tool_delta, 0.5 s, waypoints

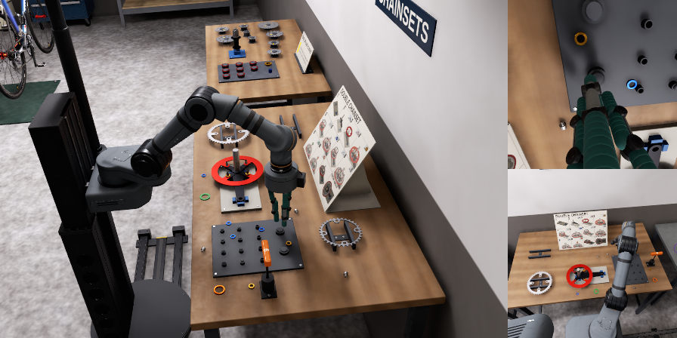R 38 1009 1182, 0 100 1, -72 1 -69, 23. Base. Camera 1070, -3 57 82, 100 5 0

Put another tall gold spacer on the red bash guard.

R564528506500501484500 B500500500
